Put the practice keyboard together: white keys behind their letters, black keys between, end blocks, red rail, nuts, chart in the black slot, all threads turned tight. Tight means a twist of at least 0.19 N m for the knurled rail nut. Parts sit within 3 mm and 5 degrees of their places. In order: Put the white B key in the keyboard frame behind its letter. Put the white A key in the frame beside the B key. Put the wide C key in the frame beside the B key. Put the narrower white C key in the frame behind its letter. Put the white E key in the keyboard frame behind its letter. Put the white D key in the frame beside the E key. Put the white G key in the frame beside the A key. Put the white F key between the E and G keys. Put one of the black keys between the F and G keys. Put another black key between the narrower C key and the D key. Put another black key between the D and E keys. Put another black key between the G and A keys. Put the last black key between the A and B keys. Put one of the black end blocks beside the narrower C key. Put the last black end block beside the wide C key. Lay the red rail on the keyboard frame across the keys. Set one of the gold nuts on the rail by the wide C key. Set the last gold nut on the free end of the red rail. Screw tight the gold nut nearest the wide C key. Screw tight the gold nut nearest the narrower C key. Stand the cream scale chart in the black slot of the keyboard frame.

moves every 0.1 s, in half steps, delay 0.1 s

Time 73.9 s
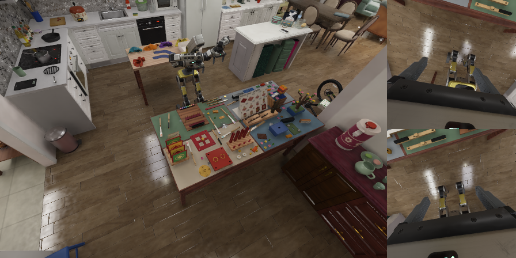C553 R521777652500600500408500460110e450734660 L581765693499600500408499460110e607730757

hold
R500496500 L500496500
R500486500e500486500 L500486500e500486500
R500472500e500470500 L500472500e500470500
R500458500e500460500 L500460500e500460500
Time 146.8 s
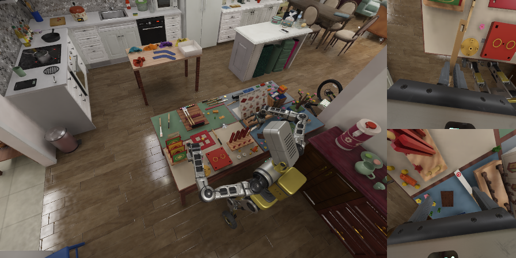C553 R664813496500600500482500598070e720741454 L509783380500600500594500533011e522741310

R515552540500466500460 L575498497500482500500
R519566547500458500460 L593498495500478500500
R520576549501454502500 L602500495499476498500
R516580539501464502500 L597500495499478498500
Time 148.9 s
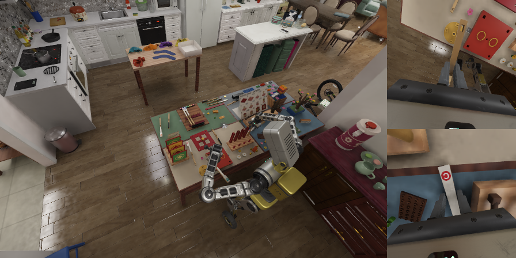C553 R669848509500600500444500583028e706756460 L542783379500600500582500558011e522740310

R500500500500500500472
hold
hold
hold
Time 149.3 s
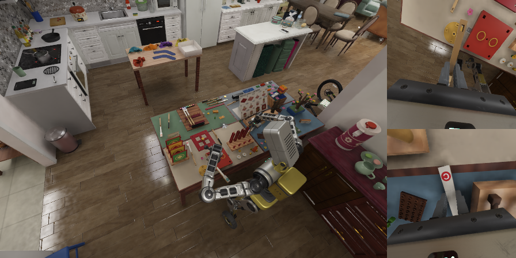C553 R669848509500600500444500583021e706756460 L542783379500600500582500557011e522741310

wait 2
R500486500
R500468500
R501442502
R500420500e525460494
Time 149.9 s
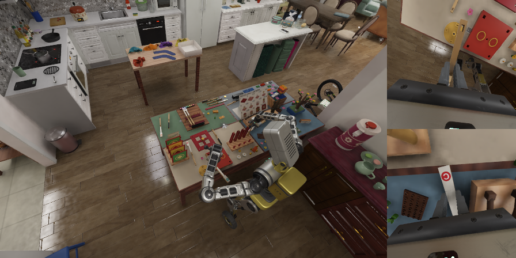C553 R669841509500600500445500583021e709753459 L542783379500600500582500558011e522741310

R500402500e524450490
R500394500 Le502492499
R502390499
R500390500
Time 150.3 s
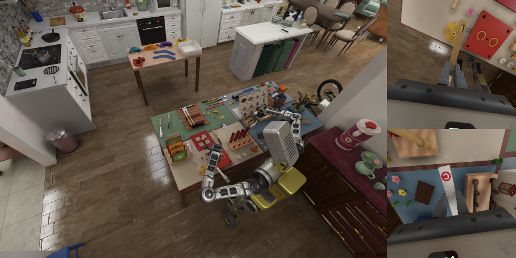C553 R669818509500600500445500583021e714743457 L542783379500600500582500558011e522739310

R501394497500502500500
R497398490500508500500
R490412471500524500500
R483428449499542498500e520476486
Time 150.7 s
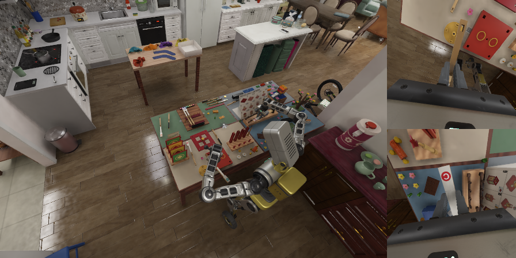C553 R668797506500600500452499588021e718738454 L542783379500600500582500557011e522739310

R478452432497558499500e525480483
R475474419498568501500e526486482
R472484414500572500500e524498486
R472486414498572501500e517500490
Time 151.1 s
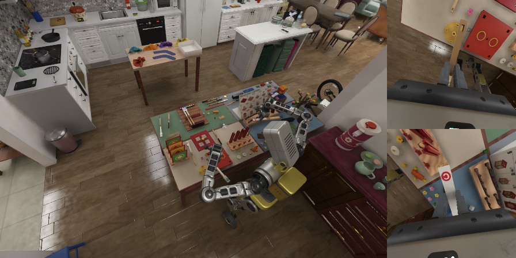C553 R663789490500600501499499600021e724735451 L542783379500600500582500557011e522739310

R472488414498572501500e511494491
R472488414497572499500
R473488416497572499500
R474488418498570501500
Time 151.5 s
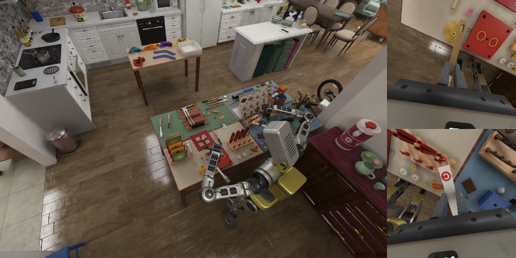C553 R657786471500600500551500586021e726733449 L542783379500600500582500558011e522739310

R476488428498560501500
R480490440497550499500
R485496460497534499500e491482501
R490498476500520500500e496488500
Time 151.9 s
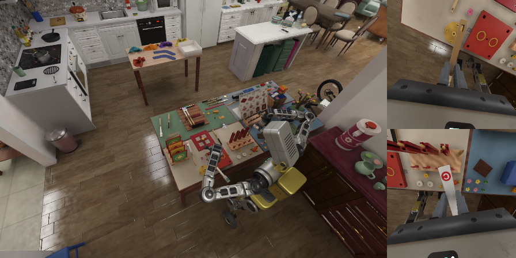C553 R653784458500600500579500561021e724731449 L542783379500600500582500558011e522739310

R496498489500510500500e498496501
hold
hold
hold
hold
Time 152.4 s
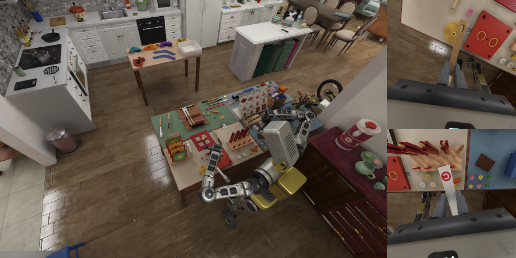C553 R652783457500600500582500558021e724730450 L542783379500600500582500557011e522739310

B499500503
B495500511
B490500523
L501498497 B484499535
B479499546
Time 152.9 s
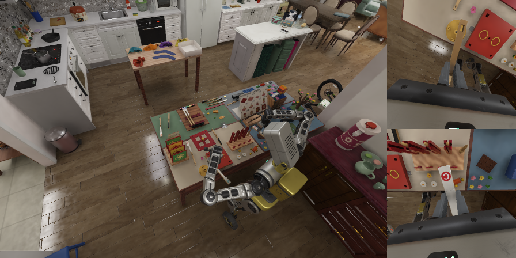C553 R649783455500600500579500562021e720730451 L542783371500600500579500561011e528739299

L501498497 B475499555
R499498498 B472499563
B469498569
L502500499500498500500 B467498574
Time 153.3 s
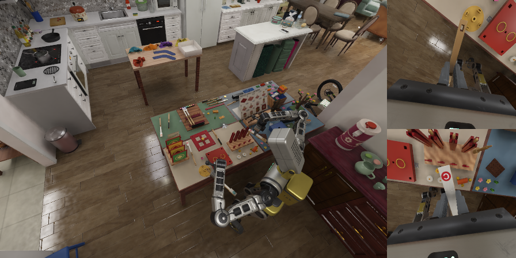C553 R637783444500600500566500575021e706730454 L547783343500600500567500574011e546739268

L502500499 B466497576
R500500500 B467497576
B467498574
B469498570
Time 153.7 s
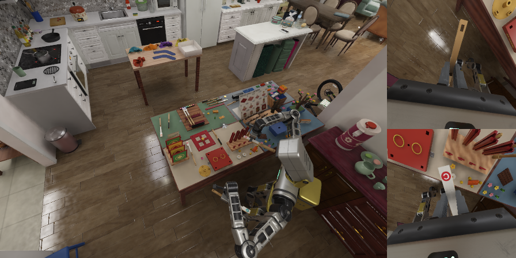C553 R624783428500600500547500588021e690730453 L560783309500600500547500588011e577739235

B471498565
B475498557
B479499548
B483500538
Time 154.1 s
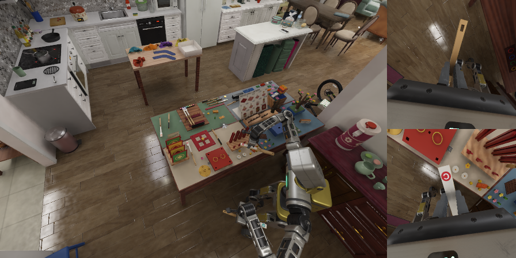C553 R617783413500600500530500595021e678730450 L577783284500600500530500595011e606739216

R501500502 L498500501 B488500527
B494500515
L498500504499502498500 B500500506
R499502503 L498500504 B508500508
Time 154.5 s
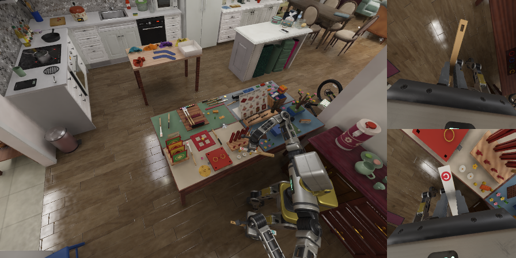C553 R615783407500600500523500597021e674730449 L584783276500600500523500597011e615739211

L498500501500500500500 B516500517
B525501528
R496500498 B534501538
B542502547
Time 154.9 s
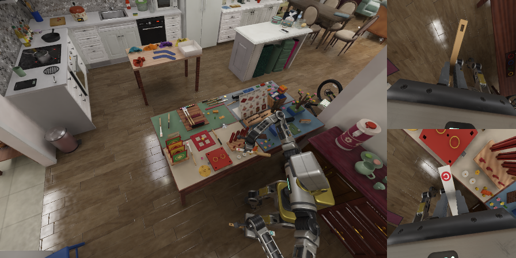C553 R602783405500600500517500599021e654730450 L579783271500600500517500599011e613739208

L499502498 B548502555
B554503562
R499500498 B559504568
B563504572
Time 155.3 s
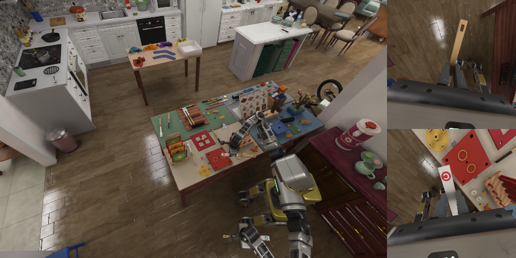C553 R567783392500600500499500600021e607730445 L568783257500600500500500600011e613739200

B566505575
B568505578
B569505579
B568505578
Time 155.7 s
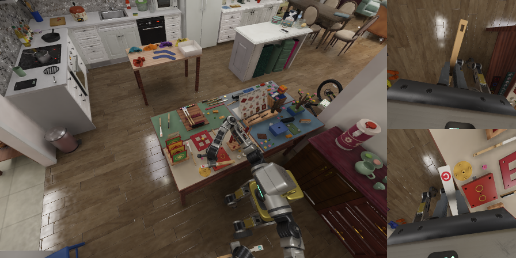C553 R524783366500600500476500597021e550730427 L556783235500600500476500597011e613739190

B567505575
B564504572
B559504568
B554503562
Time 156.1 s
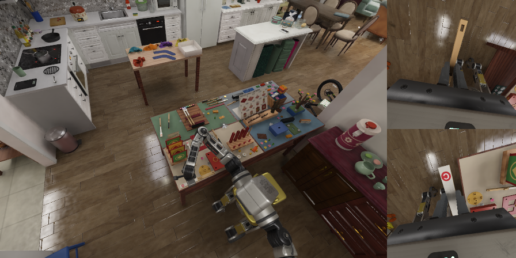C553 R489783332500600500455500589021e502730398 L550783212500600500455500589011e616739181

B548503555
B541502547
B534501538
L501498502 B526500529
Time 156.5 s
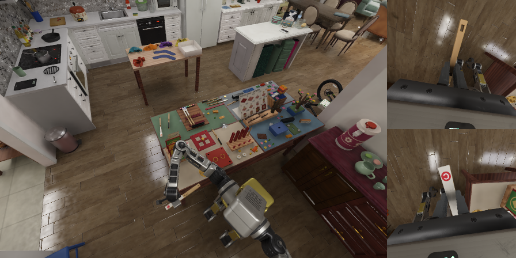C553 R470783304500600500441500581021e474730373 L549784194500600500441500581011e619739176

B517500519
R502498503 B507500509
R503498505 L501498502 B502500501
B503500496
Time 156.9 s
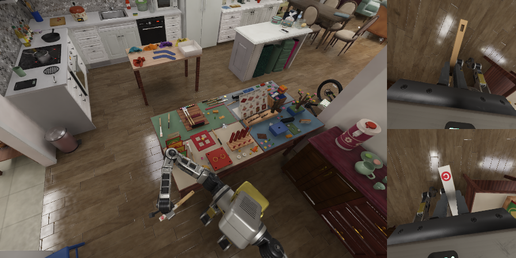C553 R465783295500600500437500578021e468730367 L550783189500600500437500578011e619739174

B508500493
B513500491
B516500488
B519500484
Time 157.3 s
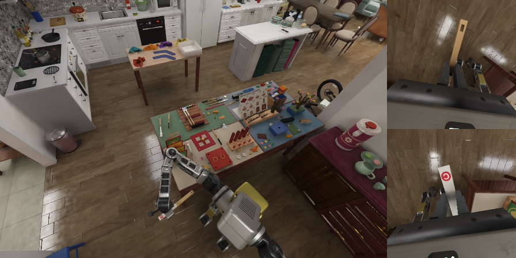C553 R462783295500600500439500579021e466730367 L544783188500600500439500579011e612739170

B523499481
B527499478
B530499476
L498500501 B533500473
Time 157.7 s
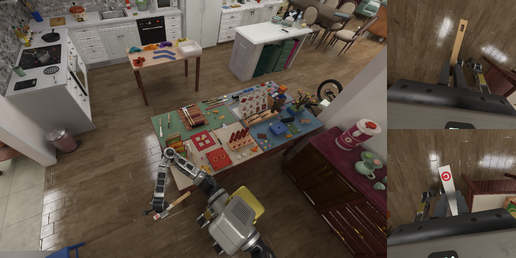C553 R454783296500600500444500583021e462730368 L529783184500600500444500583011e595739161

B536499470
B540499467
B543499464
R498500501 B546498462
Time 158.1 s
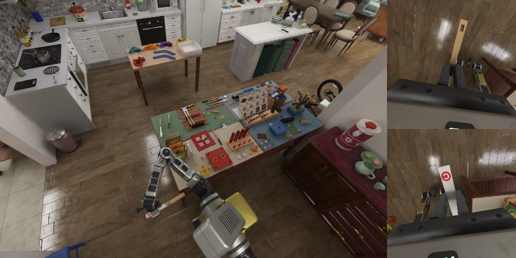C553 R441783298500600500452500588021e456730368 L505783179500600500452500588011e567739150

B549498460
B551498458
B554498455
B557497453
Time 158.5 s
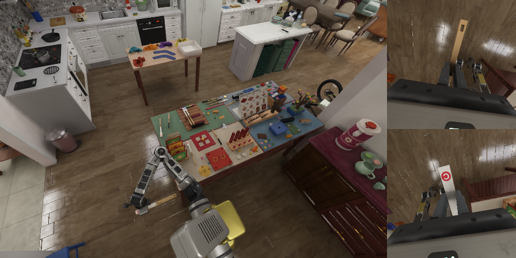C553 R424783302500600500464500593021e447730371 L473783176500600500464500593011e529739139

L498500501 B559497451
B561497449
B563497447
B565497446
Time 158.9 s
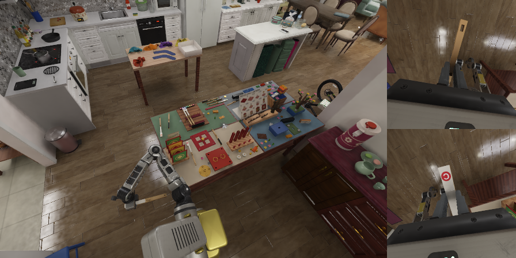C553 R405783310500600500478500598021e438730374 L433783179500600500478500598011e483739133

B567497445
B569497443
B570496442
B572496441
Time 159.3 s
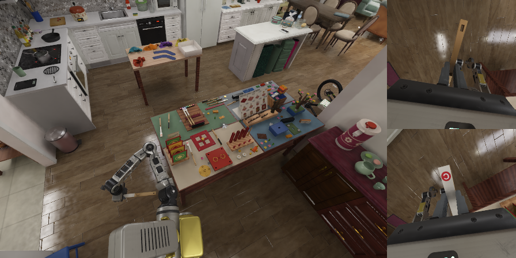C553 R385783323500600500495500600021e429730380 L390783188500600500496500600011e431739135

B573496440
B573496439
B574495438
B575495438
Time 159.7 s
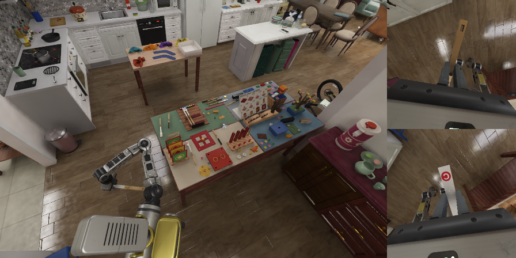C553 R366783340500600500514500599021e420730389 L346783206500600500514500599011e376739147

R501502502 B575496438
B575496438
B575496438
B575496438
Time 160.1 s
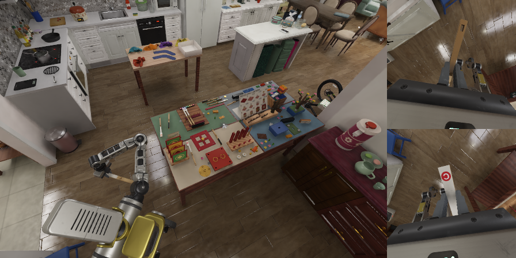C553 R350783361500600500532500595021e412730399 L306783234500600500533500594011e323739170

B574496438
B574495438
B573495439
B572496440
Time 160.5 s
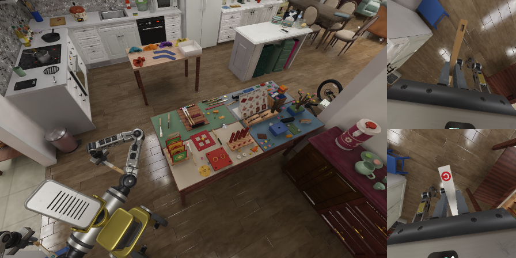C553 R339783385500600500550500587021e407730410 L271783268500600500550500587011e276739202

B571497441
B570497442
B568496444
B566496445
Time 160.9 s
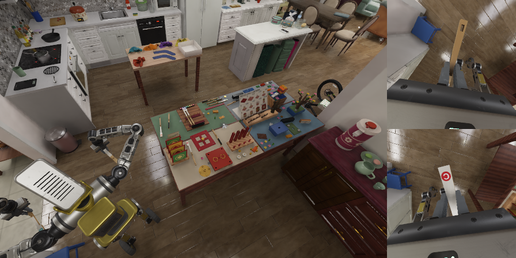C553 R332783409500600500565500576021e404730421 L244783306500600500565500576011e238739240

B565497446
B563497448
B561497450
B558497451
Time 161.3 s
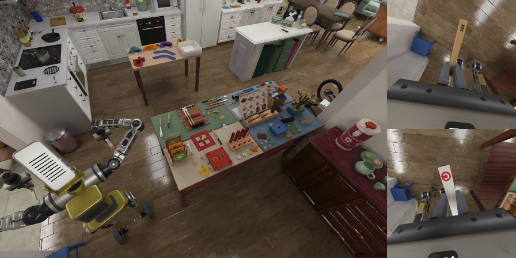C553 R330783431500600500576500565021e403730431 L227783344500600500576500565011e210739279

B556498453
B554498456
B551498458
B548498460
